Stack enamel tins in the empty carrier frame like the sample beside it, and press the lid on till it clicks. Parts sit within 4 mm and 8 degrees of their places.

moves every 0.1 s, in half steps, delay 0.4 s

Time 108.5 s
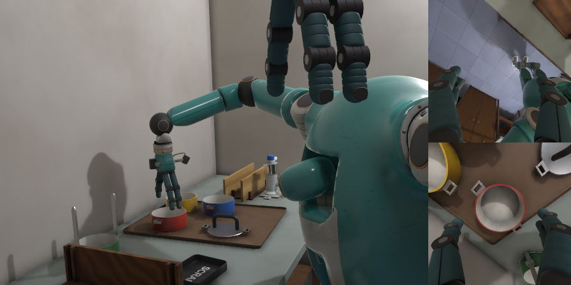C508 R460589567500600500546500411126t500426646i512573647m488573647e530509582 L519499341499600500487500599126t500575645i512426647m488426647e587471331

R503536501t500505501i500497501m500497501
R503542501t500502500i500498500m500497500
R504536502t500505501i500496501m500496501
R501522502t500499499i500500499m500500499
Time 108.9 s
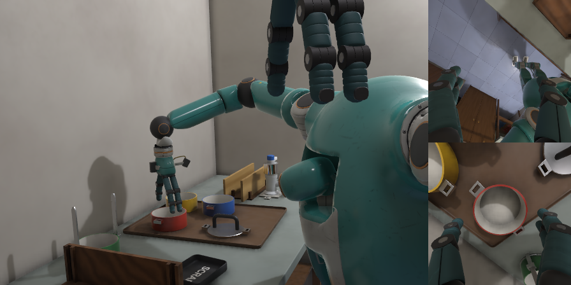C508 R460591567500600500547500411126t500426646i512573647m488573647e529509582 L519499341499600500487500599126t500575645i512426647m488426647e587471331

Rt500505501i500497501m500497501
R500500500t500498499i500501499m500501499
hold
Rt500502499i500498499m500498499
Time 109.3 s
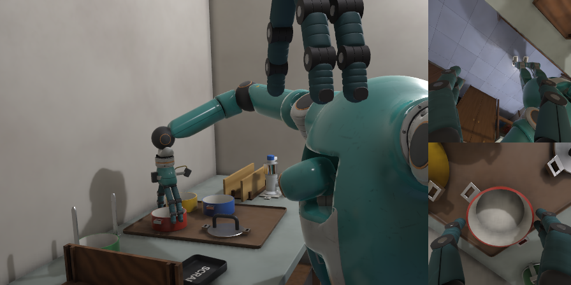C508 R461599567500600500546500411122t500430646i512570647m488569647e528512581 L519499341499600500487500599126t500575645i512426647m488426647e587471331

R500500500498498501500t500511500i500489500m500489500
R503502501t500512500i500488500m500488500
Rt500509500i500489500m500489500
Rt500501501i500500501m500499500
Rt500506503i500496502m500495502
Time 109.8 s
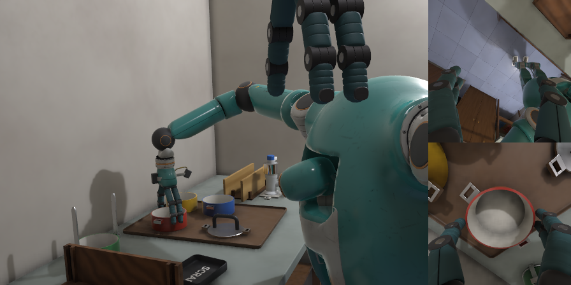C508 R460600567500600500547500412118t500432646i512567647m488567647e528513581 L519499341499600500487500599126t500575645i512426647m488426647e587471331

Rt500514503i500490502m500490502
R500496500t500516502i500488501m500488502
R500476500t500518501i500486501m500486501
R497448499m500485501
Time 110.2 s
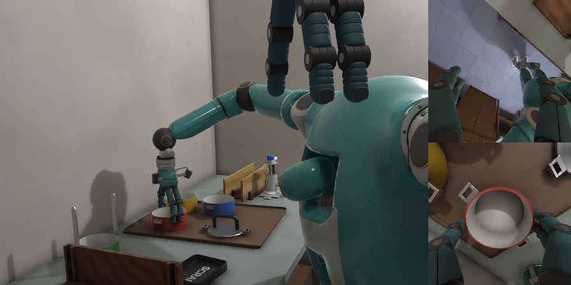C508 R461600567499600500547500412108t500436646i512561647m488561646e529512582 L519499341499600500487500599126t500575645i512426647m488426647e587471331

R497418499i500486501
R498402497e514464500
R492398491
R484400482499502498500
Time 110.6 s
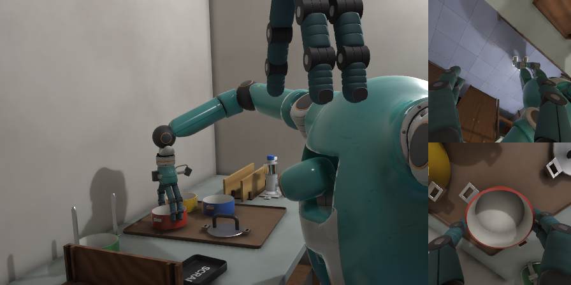C508 R461596567500600500547500412105t500438646i512560647m488560647e529512582 L519499341499600500487500599126t500575645i512426647m488426647e587471331

R472412468501504497500
R458420453500506500500
R447442439500506500500
R437460431500506500500
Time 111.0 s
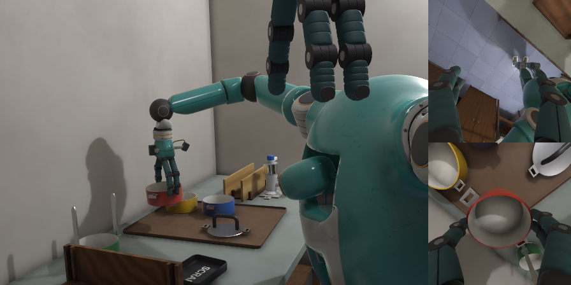C508 R459575566499600500547500412104t500439646i512558647m488560647e532505582 L519499341499600500487500599126t500575645i512426647m488426647e587470331

R434478426502506499500
R432490422502508499500e423506442
R431496421501508502500
R432498422501506502500
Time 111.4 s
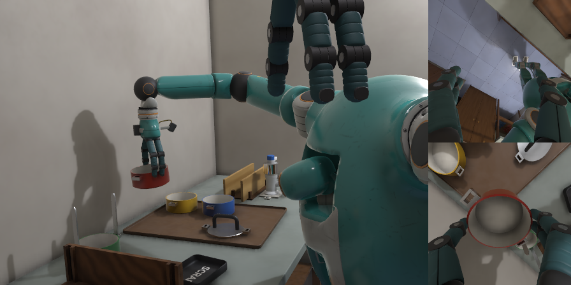C508 R450560555500600499544499410104t500439646i512558647m488560647e524504577 L519499341499600500487500599126t500575645i512426647m488426647e587470331

R432500422500506500500
R431500421498508501500
R430500423501508502500
R434500426501506502500
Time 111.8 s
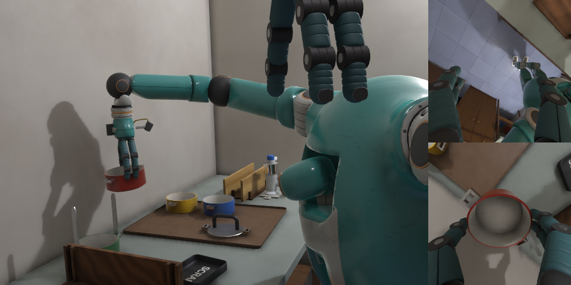C508 R435558538500600500539500408103t500439646i512558647m488560647e507506565 L519499341499600500487500599126t500575645i512426647m488426647e587471331

R447500439501504502500
R462502458501504502500
R480502480
R494500494
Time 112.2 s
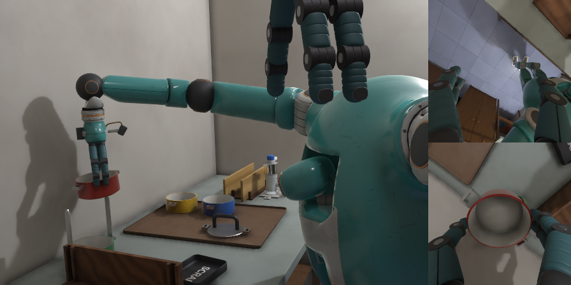C508 R420558521501600500534500406104t500438646i512558647m488560647e492509546 L519499341499600500487500599126t500575645i512426647m488426647e587471331

hold
hold
R492498491
R485498481498498501500
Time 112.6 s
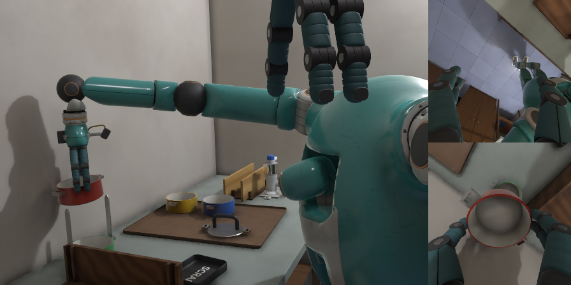C508 R413559513501600500531500405104t500438646i512558647m488560647e485510529 L519499341499600500487500599126t500575645i512426647m488426647e587471331

R485498476500496500500
R488498481500496500500
R493498488
hold
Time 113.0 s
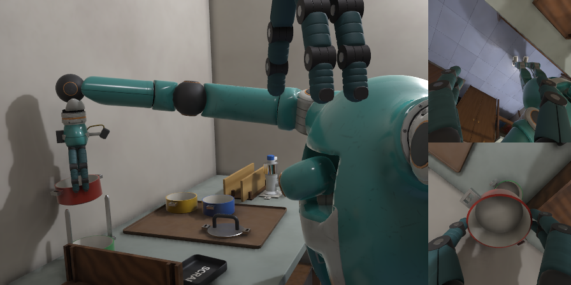C508 R412558512500600500532500405104t500438646i512558647m488560647e485510527 L519499341499600500487500599126t500575645i512426647m488426647e587471331

hold
hold
hold
R511502498499500503500
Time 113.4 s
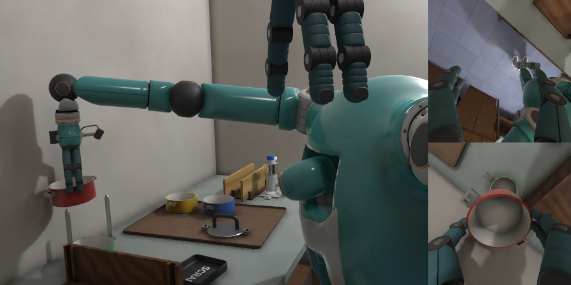C508 R410558509500600500534500406104t500438646i512558647m488560647e483510519 L519499341499600500487500599126t500575645i512426647m488426647e587471331

R526506496497500507500
R534508497495500508500e527496599
R538516497495500508500
R541526493495500508500
R527534495496500505500
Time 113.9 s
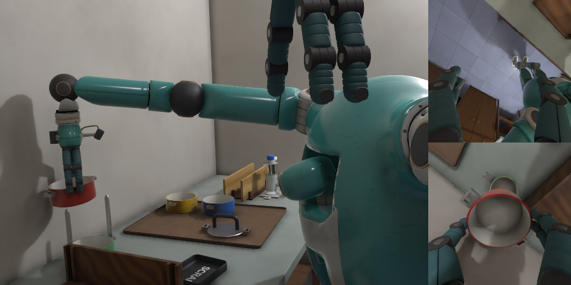C508 R410558508499600500534500406104t500438646i512558647m488560647e484510522 L519499341499600500487500599126t500575645i512426647m488426647e587471331

R511536498
R502534499
R499526498
R499514498
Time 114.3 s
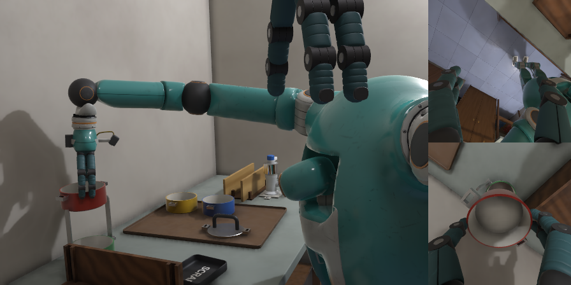C508 R418562508493600497533499406103t500438646i512558647m488560647e490510542 L519499341499600500487500599126t500575645i512426647m488426647e587471331

R500504500
hold
hold
R500518500
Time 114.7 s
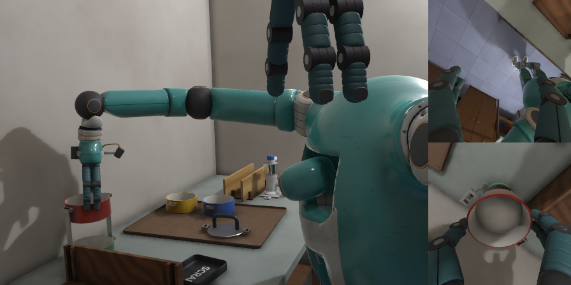C508 R420569507492600496533499406103t500438646i512558647m488560647e490514544 L519499341499600500487500599126t500575645i512426647m488426647e587471331

R500540500
R500556500
R500560500
R500554500
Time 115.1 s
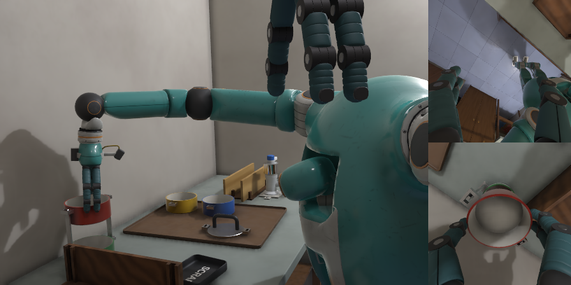C508 R420570507492600496534499406103t500438646i512558647m488560647e490514544 L519499341499600500487500599126t500575645i512426647m488426647e587471331

R500540500
R500526500i500490501m500484502
R500520500t500513502i500492501m500488502
Rt500504501i500497501m500496501
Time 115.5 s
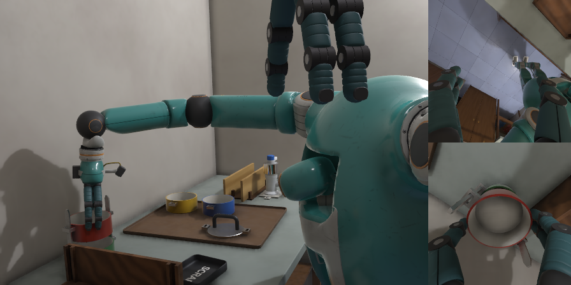C508 R420583507493600496533499406103t500438646i512558647m488560647e490519545 L519499341499600500487500599126t500575645i512426647m488426647e587471331

Rt500499500i500501500m500501500
Rt500498500i500502500m500502500
Rt500497500i500503500m500503500
R500500500500498500500t500496500i500504500m500504500
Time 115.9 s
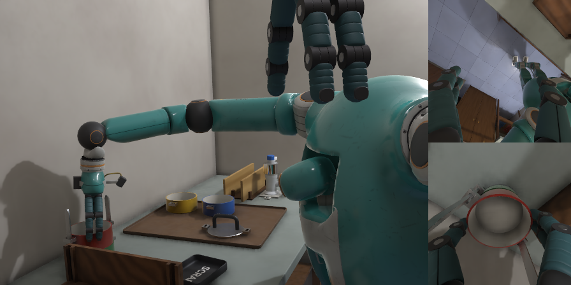C508 R420588507492600496533498406104t500438646i512558647m488560647e490523544 L519499341499600500487500599126t500575645i512426647m488426647e587471331

Rt500492500i500512500m500510500
Rt500492500
hold
Ri500502500
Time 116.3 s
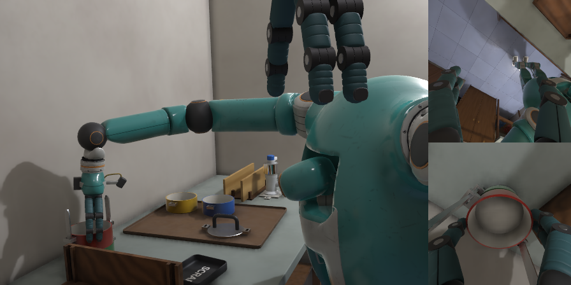C508 R420588507493600496534498406111t500435646i512561647m488564647e490523544 L519499341499600500487500599126t500575645i512426647m488426647e587471331

R500494500
R500470500e500478500
R500442500
R500414500
R502398499500502500500
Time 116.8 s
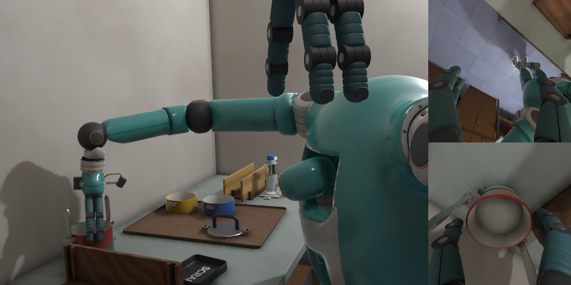C508 R420588507493600495534498406126t500426646i512572647m488573647e490523544 L519499341499600500487500599126t500575645i512426647m488426647e587471331

R504392507500504500500
R509398518499508498500
R518422543501520497500e519458523
R530452566502530499500e532468546
